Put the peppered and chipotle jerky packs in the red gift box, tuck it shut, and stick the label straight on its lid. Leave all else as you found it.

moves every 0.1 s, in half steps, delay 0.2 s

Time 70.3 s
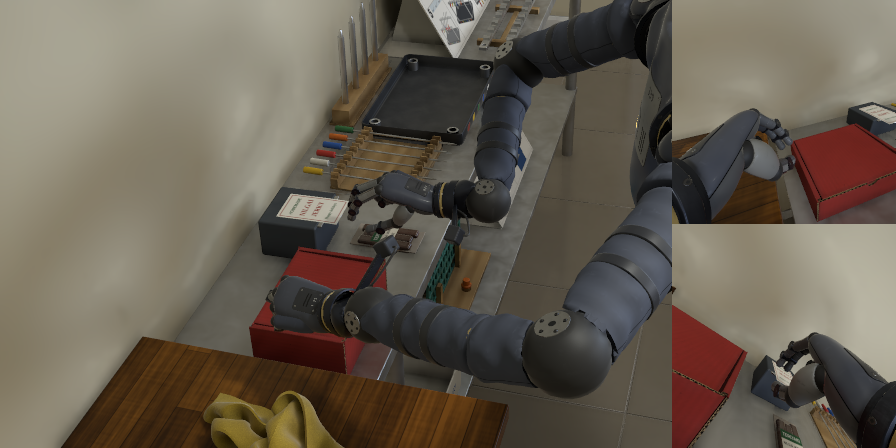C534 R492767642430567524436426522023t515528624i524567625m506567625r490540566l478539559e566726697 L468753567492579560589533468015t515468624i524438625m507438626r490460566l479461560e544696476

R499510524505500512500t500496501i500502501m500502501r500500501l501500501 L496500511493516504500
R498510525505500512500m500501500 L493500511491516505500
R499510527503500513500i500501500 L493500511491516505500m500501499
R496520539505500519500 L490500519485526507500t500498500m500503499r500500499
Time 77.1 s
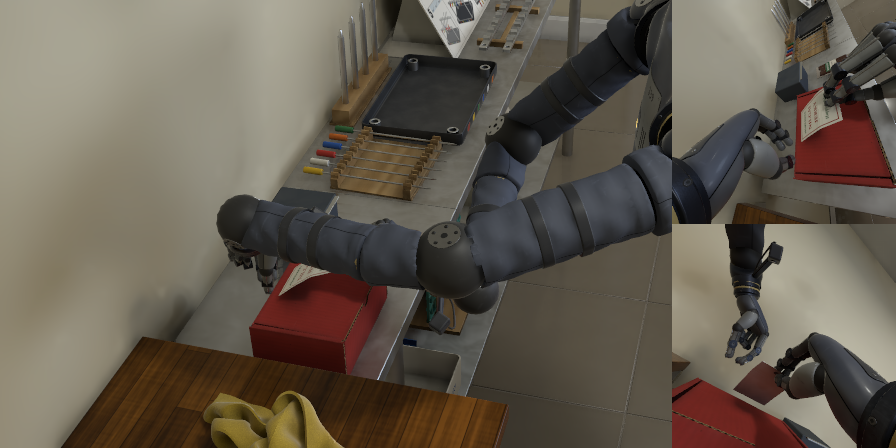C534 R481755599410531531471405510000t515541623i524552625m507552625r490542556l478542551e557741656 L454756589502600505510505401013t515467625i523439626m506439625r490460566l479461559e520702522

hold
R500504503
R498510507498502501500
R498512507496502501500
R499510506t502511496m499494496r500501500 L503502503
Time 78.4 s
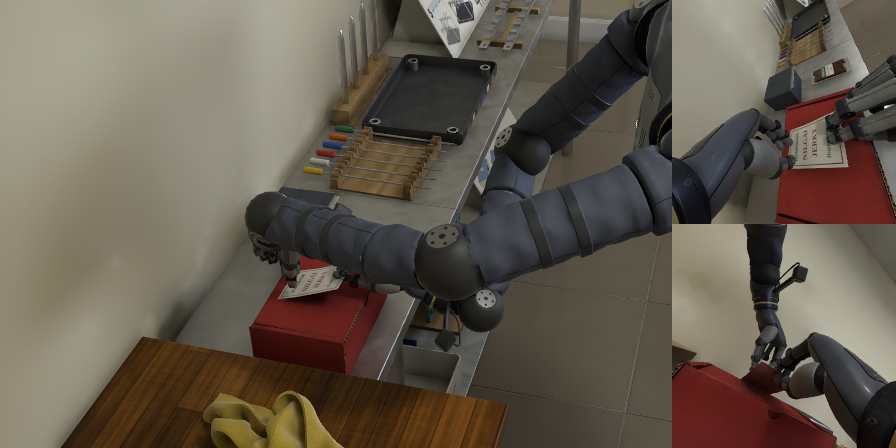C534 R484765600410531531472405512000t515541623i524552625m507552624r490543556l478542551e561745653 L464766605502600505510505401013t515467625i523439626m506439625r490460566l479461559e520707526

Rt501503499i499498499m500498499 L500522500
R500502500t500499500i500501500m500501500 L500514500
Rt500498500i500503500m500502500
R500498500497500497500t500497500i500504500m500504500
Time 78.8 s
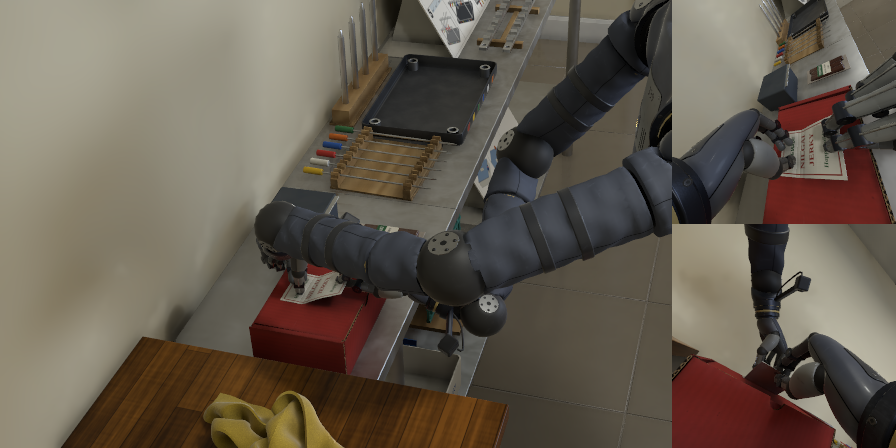C534 R485766599410531531472405512000t516540624i524552625m507553625r490543556l478542551e562745652 L464770605501600506511505401013t516467625i523439626m506439625r490460566l479461559e521709527

R494494502494500484500t500496500i500505500m500505500 L500510500
R490490503491500471500t500493500i500507500m500507500r500499502l501498502 Lt499500500
R488488505489500468500t500492500r500498506l500499503
R487488506488500466500t499492500r500499504l500499504e488488520
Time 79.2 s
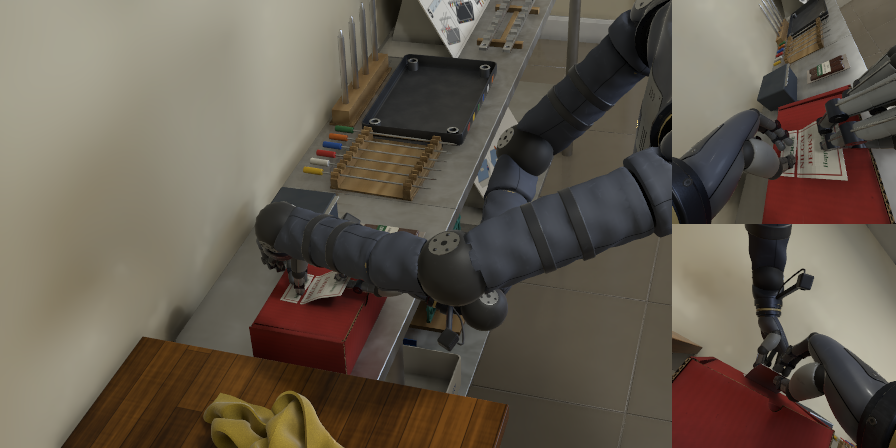C534 R484765600414542529461409516007t515536624i524558625m507558625r490542557l478542551e561745655 L465770605501600505511505401013t515467624i523439626m506439625r490460566l479461559e521709527

R485490504489500465500t499494500r500499503l500499503e487486516
R485492504489500465500t499496501m499501501r500500502l501497504e490488513
R484494506488500466500l501498503
R485494504488500466500t500500501r500500502l501500504
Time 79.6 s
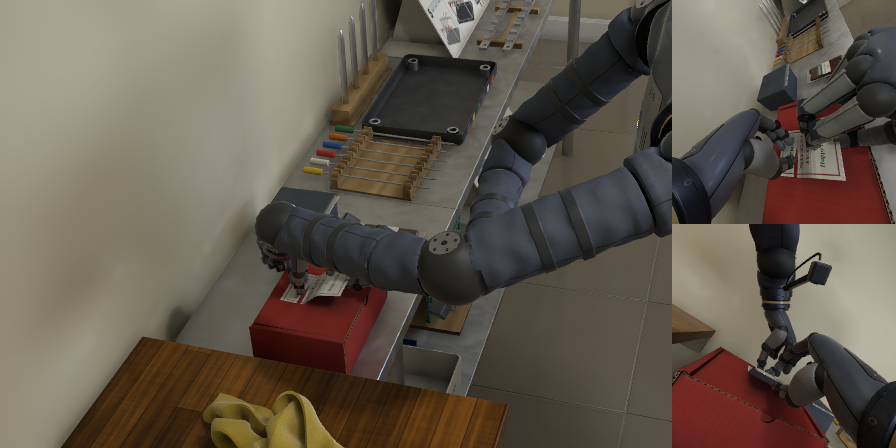C534 R482764600428565525439424523019t515527624i524561625m507561625r490541562l478539556e559742659 L465770605501600505511505401013t515467624i523439626m506439625r490460566l479461559e521709527

R490496503489500465500t500502500r500500502l500500502
R494496502490500466500r500500502l500500501
R498498501489500468500t500503500r500500502 Lt499500500
R504500499490500469500e490490498
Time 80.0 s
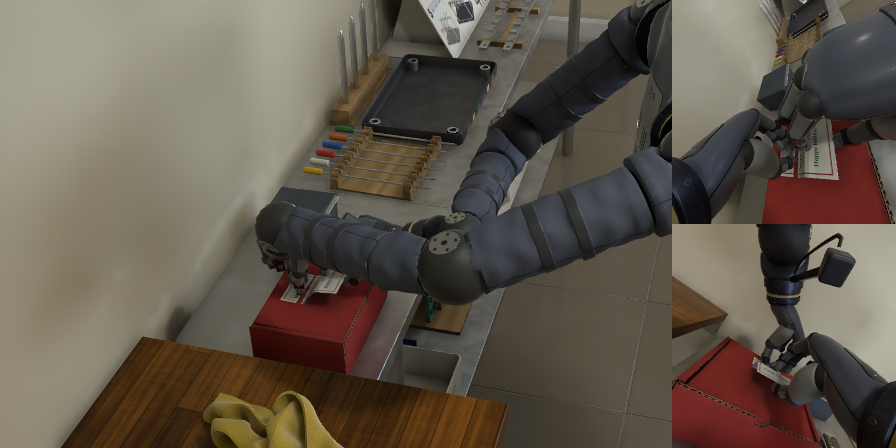C534 R480764601448583518422445529019t515528625i524561625m506562626r490541564l479539559e558740660 L465770605501600505511505401013t515467624i523439626m506439625r490460566l479461559e521709527

R506502498490500469500t500502500
R506502498490500472500t499502500
R510500497491500474500
R515498493492500478500t499499500 Lt498500500
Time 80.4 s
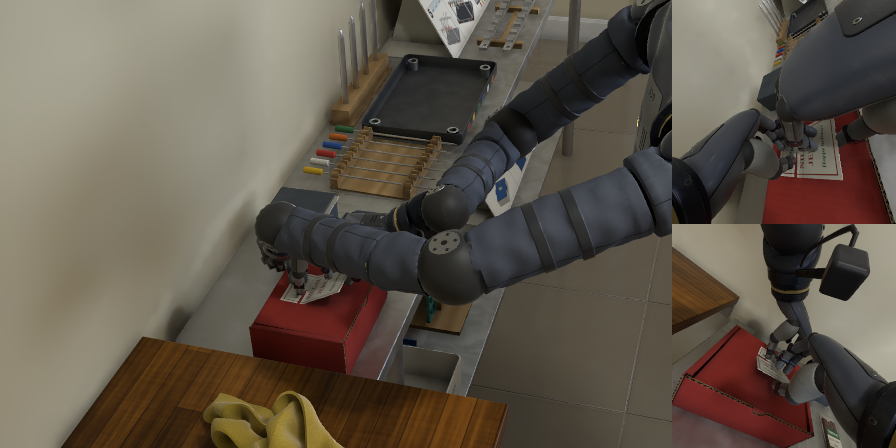C534 R482764600469594511412467533014t516532624i524561625m506562626r490541565l479539559e556739659 L464770605502600505511505401013t516467624i523439626m506439625r490460566l479461559e521709527

R519496492496500485500t499497500 L502510499500500500500
R521498493498500491500t500499500
R512498495t500501500
R503500500
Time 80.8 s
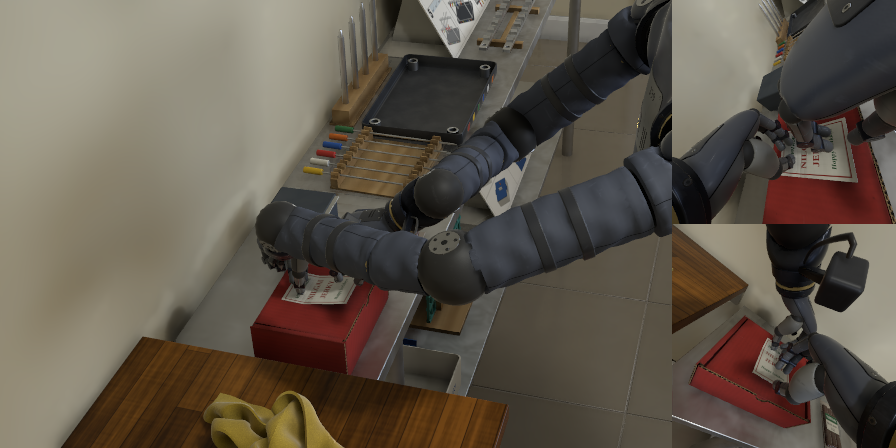C534 R487764599480598507408479534015t515531624i524561625m506562626r490541565l479539559e556739657 L465770605501600505511505401012t515466624i523439626m506439625r490460566l479461559e521709527

hold
Lt498501500
hold
hold
R496502501
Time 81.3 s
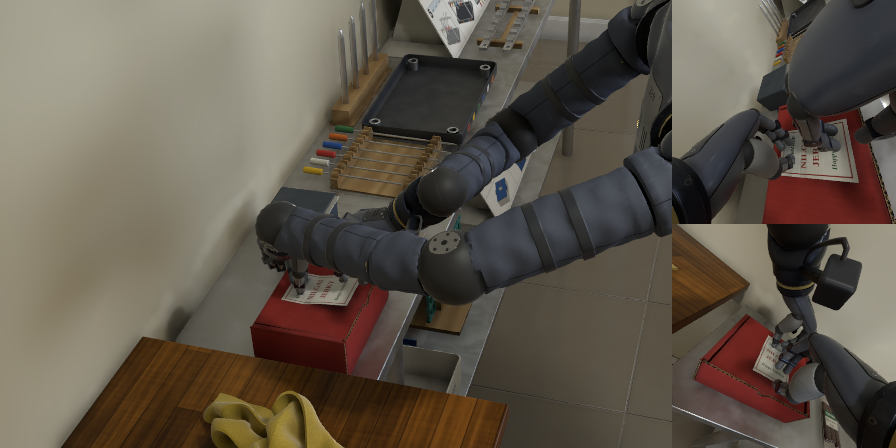C534 R488764599481598507408479534014t515532624i524561625m506562626r490541565l479539559e556739657 L465770606502600505511505401012t515466624i523439626m506439625r490460566l479461559e521709527

Lt497502501
hold
hold
R522484521t500492500i500508500m500508500 L503498500
R545466546t500496500i500504500m500504500e512502549 L509488498
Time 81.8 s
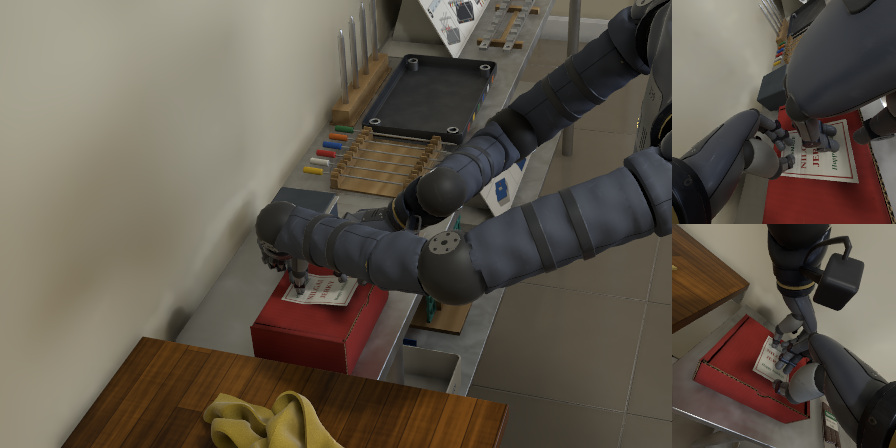C534 R487764599481598507408479534014t515532624i524561625m506562626r490541565l479539559e556739657 L465770606502600505511505401012t515466624i523439626m506439625r490460566l479461559e521709527

R549462563t500489500i500511500m500511500e515498563 L529486491t499501500
R544464570t500497500i500503500m500502500e519498564 L549490488t502499500
R541468572t500490500i500510500m500509500e525496568 L541502487
R537470576t500497500i500502500m500502500e527494571 L521514491
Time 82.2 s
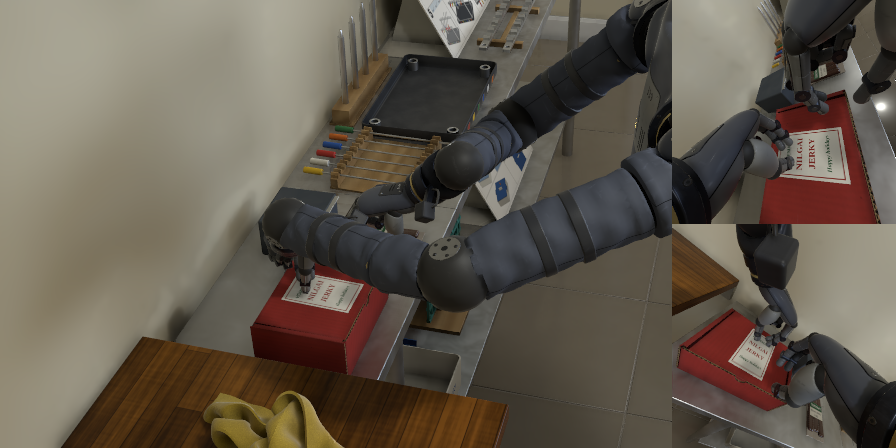C534 R497756611480598507408479534032t515524625i524571625m506571626r490541565l479539559e560739670 L471768604501600505511505401014t513468625i523439626m506439625r490460566l479461559e522708520

R532472580t500490500i500510500m500510500e530490571 L506518498
R531474575t500484500i500515500m500515500e529488564 L501514502
R520482546t500477500i500523500m500523500
Rt501478499i500525499m500525499 Lt500499499
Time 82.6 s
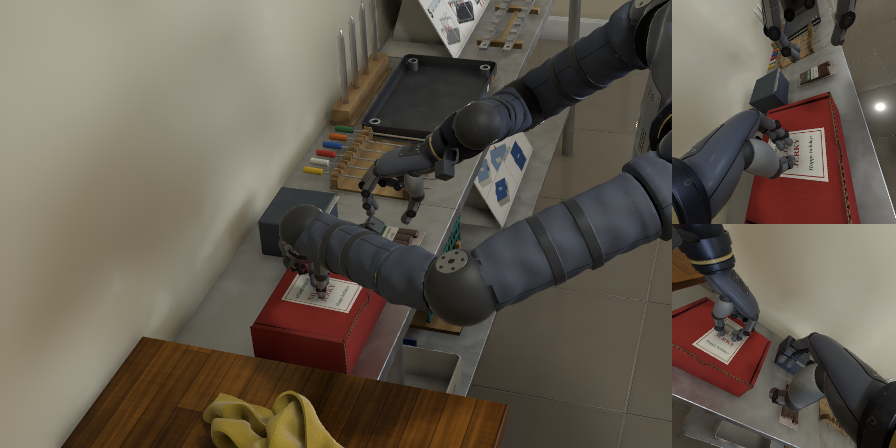C534 R505750627480598507408479534052t515514625i524581625m506581626r490541565l479539559e566737685 L473771603501600505511505401014t515468625i523439626m506439625r490460566l479461559e523709517

R499500498t501482498m500518499 L503498497
L510488497
Rt500495499 L529484491
L548490486e510486455
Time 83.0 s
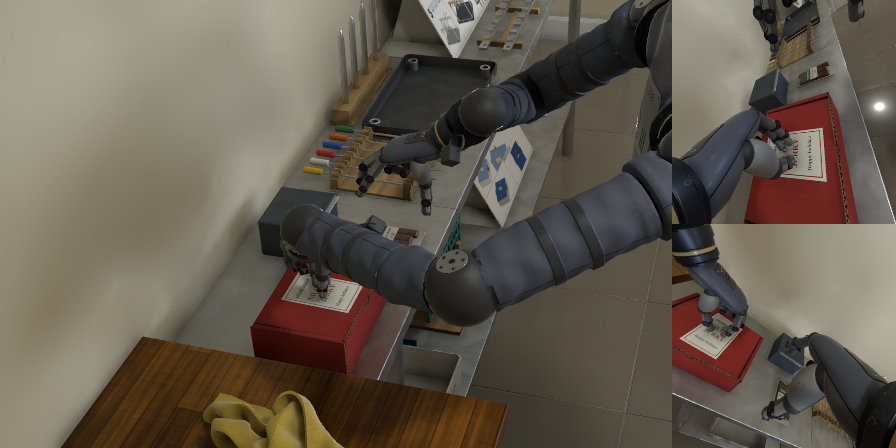C534 R505749629481598507408480534096t515489623i524606624m506606625r490541565l479539559e567737687 L474770602502600505511505401013t515467624i523439626m506439625r490460566l479461559e523708516

L540504485
L519514492
L506518498
L500514500
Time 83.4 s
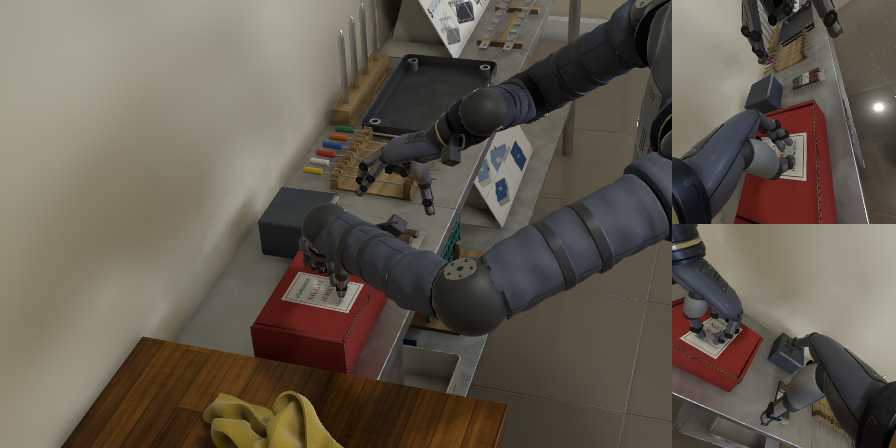C534 R506749629481598507408479534096t515488623i524606624m506606625r490541565l479539559e567737687 L482770600501600505511505401013t515467624i523439626m506439625r490460566l479461559e525707509

hold
hold
L500506500
Lt500500501
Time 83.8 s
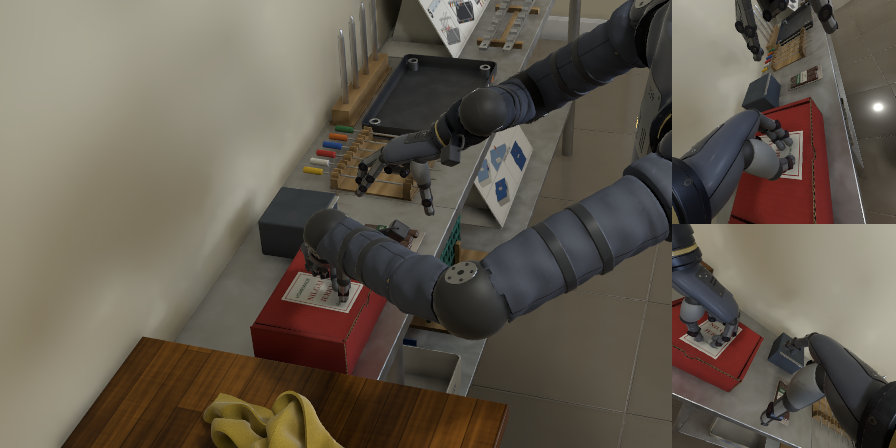C534 R506749629481598507408479534096t515488623i524606624m506606625r490541565l479539559e567737687 L482771600501600505511505401013t515467624i523439626m506439625r490460566l479461559e525708509

hold
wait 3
L502484496t499508500i500493500m500494500
L504460489t499506500i500497500m500497500
L504446476t500512500i500490500m500490500
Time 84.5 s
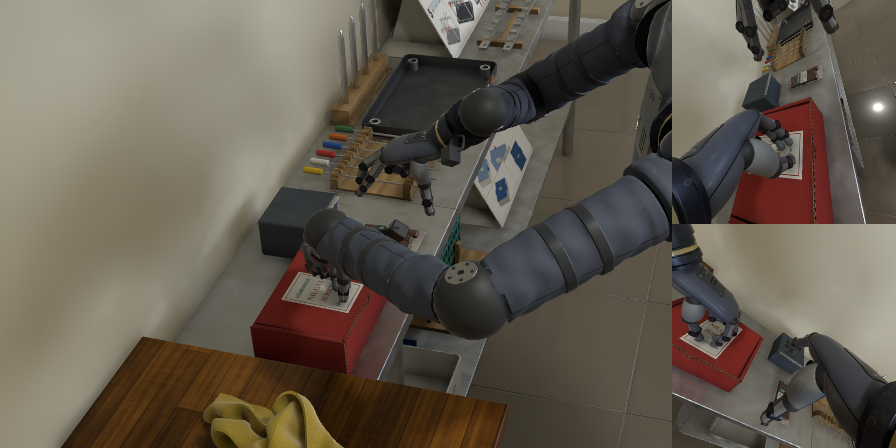C534 R506749629481598507408479534096t515488623i524606624m506606625r490541565l479539559e567737687 L482771600502600505511505401013t515467625i523439626m506439625r490460566l479461559e525707509

L507446461t501502500i500498500m500498500
L509448445t501508500i500490500m500490500
R500500500 L511452434t500501500i500498500m500498500e523468442
L513454427t500509500i500490500m500490500
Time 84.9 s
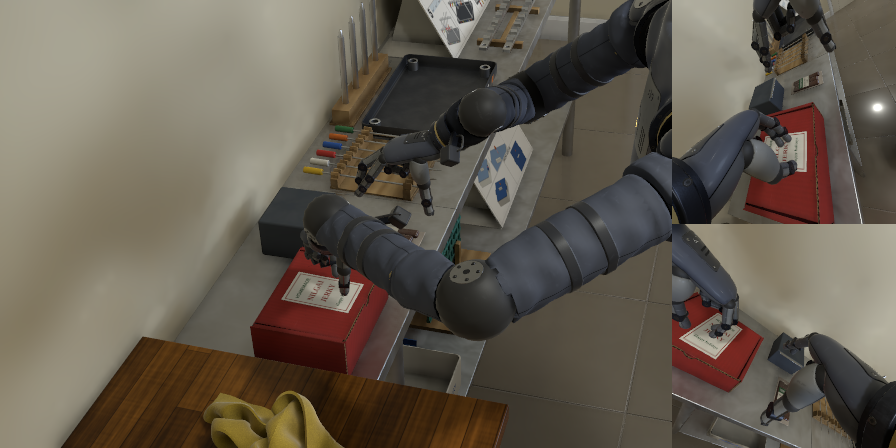C534 R506749629481598507408479534096t515488623i524606624m506606625r490541565l479539559e567737687 L483760593501600505511505401030t515476625i523431626m506432625r490460566l479461559e527702500

L513452425t500502500i500499500m500499500
L514452423t500509500i500491500m500491500
L513456427t500515500i500485500m500485500
L508474457t500523500i500477500m500477500
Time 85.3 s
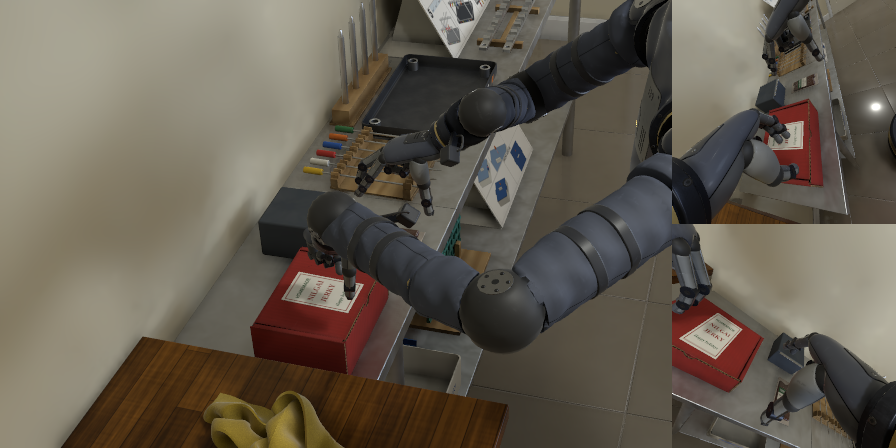C534 R505749629481598507408479534096t515488623i524606624m506606625r490541565l479539559e567737687 L486749577501600505511505401043t515482625i523424626m506424625r490460566l479461559e535696486

L503492487499502498500t500525498i500476499m500475500
Li500485498
hold
hold
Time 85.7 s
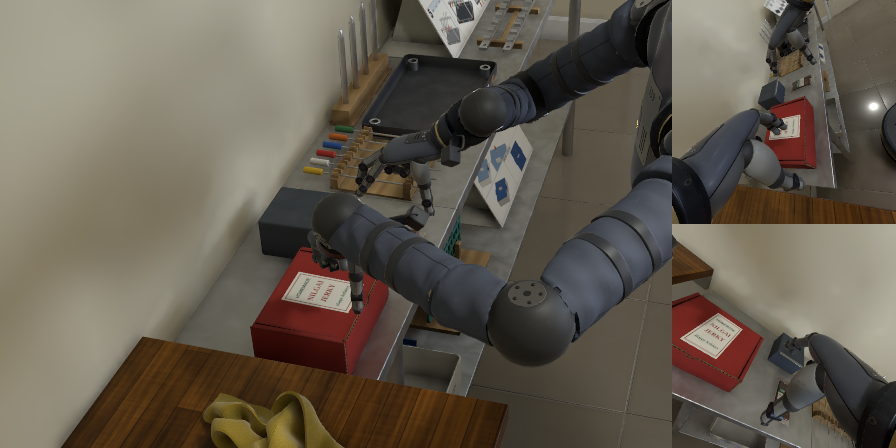C534 R506749629481598507408479534096t515488623i524606624m506606625r490541565l479539559e567737687 L487744569502600505510505401095t515508624i524398625m506398626r490460566l479461559e537695482

hold
hold
hold
hold
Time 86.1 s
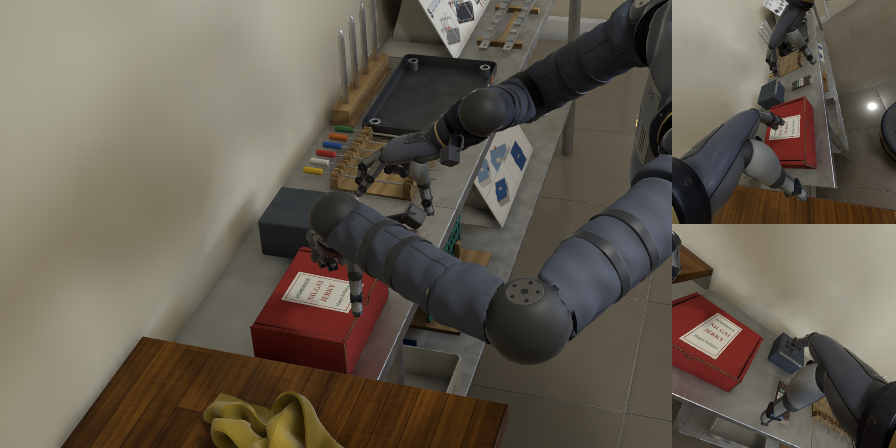C534 R506749629481598507408479534096t515488623i524606624m506606625r490541565l479539559e567737687 L487744569502600505510505401096t515512623i524395624m506393626r490460566l479461559e537695482

hold
hold
hold
hold
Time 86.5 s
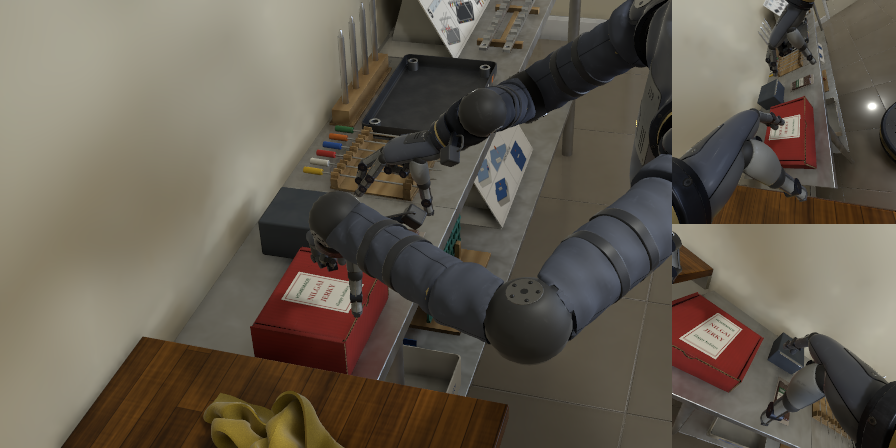C534 R505749629481598507408479534096t515488623i524606624m506606625r490541565l479539559e567737687 L487744569502600505510505401096t515512623i524395624m506393626r490460566l479461559e537695483

hold
hold
hold
hold
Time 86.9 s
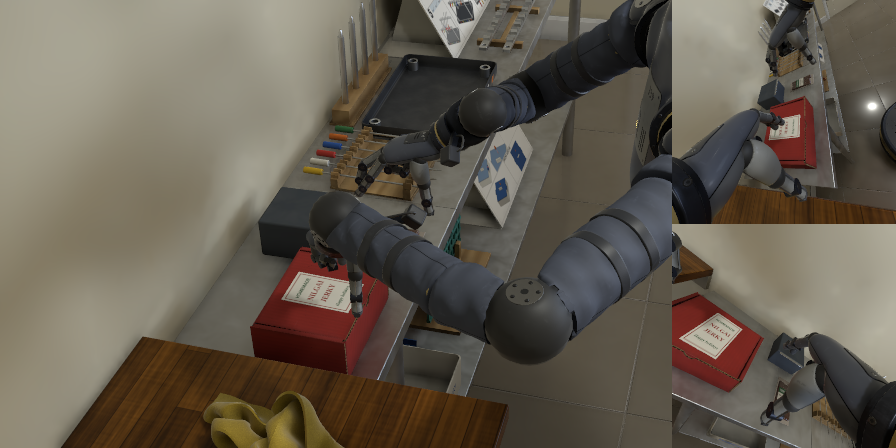C534 R505749629481598507408479534096t515488623i524606624m506606625r490541565l479539559e567737687 L487744569502600505510505401096t515512623i524395624m506393626r490460566l479461559e537695483

hold
hold
hold
hold
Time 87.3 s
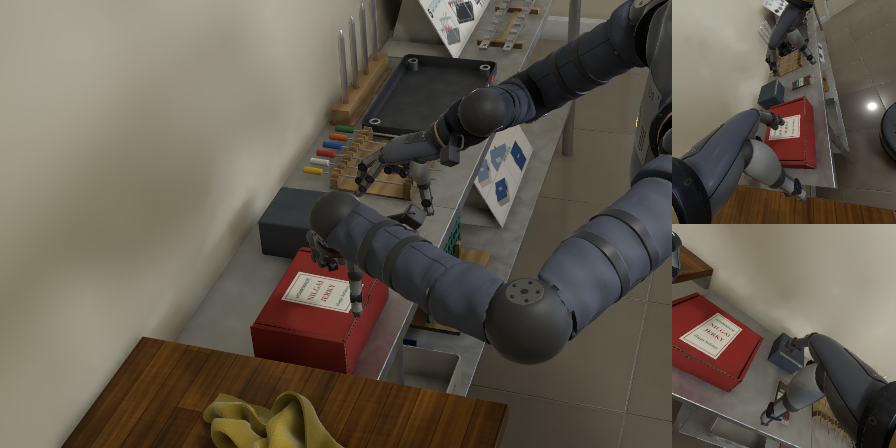C534 R506749629481598507408479534096t515488623i524606624m506606625r490541565l479539559e567737687 L487744569502600505510505401096t515512623i524395624m506393626r490460566l479461559e537695483

done
